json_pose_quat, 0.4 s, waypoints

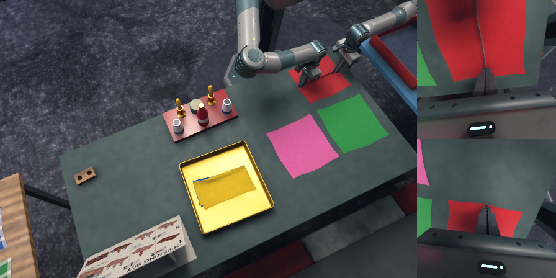R 469 -110 13, 0 0 -100, -100 -1 0, 2. L 472 104 13, 0 1 -100, -100 -1 0, 2. Base. Camera 1063 -849 1274, -38 13 -92, 41 91 -4
{"right": {"position": [0.469, -0.110, 0.013], "rotation": [0.001, 0.711, -0.704, -0.001], "gripper": 0.002}, "left": {"position": [0.472, 0.104, 0.013], "rotation": [0.003, -0.711, 0.703, 0.002], "gripper": 0.002}, "base": [0.000, 0.000, 0.000]}

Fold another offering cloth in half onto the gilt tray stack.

{"right": {"position": [0.472, -0.110, 0.023], "rotation": [-0.003, 0.704, -0.710, -0.002], "gripper": 0.003}, "left": {"position": [0.475, 0.104, 0.023], "rotation": [-0.001, -0.705, 0.709, 0.002], "gripper": 0.003}}
